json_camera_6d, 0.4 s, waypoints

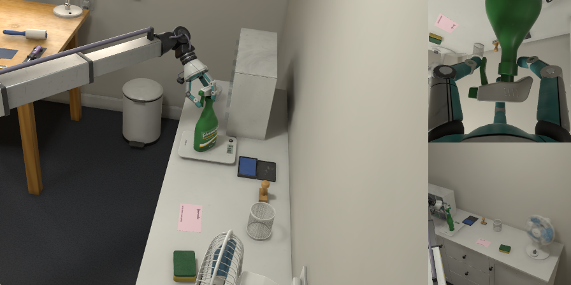R -18 -159 1911, 46 89 0, 86 -44 26, 54, tips 0 -44 147, 37 22 147, -15 11 144. Camera 2077, 11 -80 -60
{"arm": {"position": [-0.018, -0.159, 1.911], "rotation": [-0.226, 0.121, 0.967, 0.861, -0.440, 0.256], "gripper": 0.054, "thumb": [0.000, -0.044, 0.147], "index": [0.037, 0.022, 0.147], "middle": [-0.015, 0.011, 0.144]}}

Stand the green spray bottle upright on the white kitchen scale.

{"arm": {"position": [-0.018, -0.159, 1.912], "rotation": [-0.218, 0.119, 0.969, 0.866, -0.433, 0.248], "gripper": 0.093, "thumb": [0.000, -0.057, 0.147], "index": [0.050, 0.029, 0.147], "middle": [-0.047, 0.027, 0.145]}}
